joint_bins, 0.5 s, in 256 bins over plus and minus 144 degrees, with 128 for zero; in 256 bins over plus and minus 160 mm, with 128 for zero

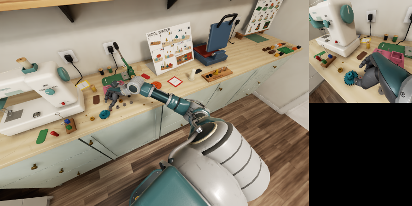R joints 23 41 -25 105 59 -53 42, 568 -103 70, 2 67 -74, 100 -1 1, 22, tips 15 21 124, 15 72 126, 6 44 74, -10 40 66, -21 39 60. Torso joints 681. Base. Camera 109 -53 574, 45 -40 -80, -66 -75 0

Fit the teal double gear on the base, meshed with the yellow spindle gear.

128 128 128 128 128 128 128 57 128 128 128 128 128 128 128 128 128 128 128 128 128 128 128 128 128 128 128
